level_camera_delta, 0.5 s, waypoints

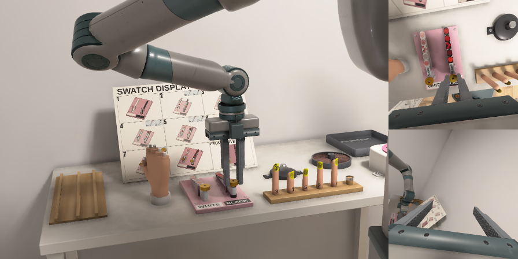R 517 -64 1238, -90 7 44, 38 -40 84, 128. L 83 438 1116, 0 100 0, 97 0 22, 23. Camera 498, -1 26 97, 100 4 0

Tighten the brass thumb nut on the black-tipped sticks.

R500500500500500500500 L500500500501574499477
